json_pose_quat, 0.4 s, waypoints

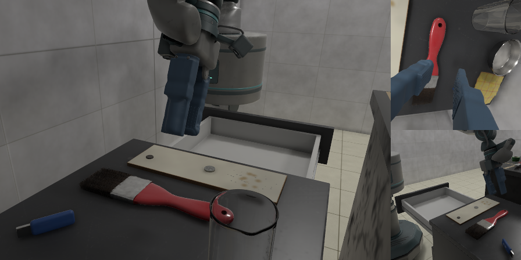R 811 406 143, 41 9 -91, 89 20 42, 37. Camera 1120 662 293, -76 -54 -36, -59 81 3
{"arm": {"position": [0.811, 0.406, 0.143], "rotation": [0.136, 0.612, 0.761, 0.168], "gripper": 0.037}}

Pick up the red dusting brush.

{"arm": {"position": [0.811, 0.405, 0.047]}}
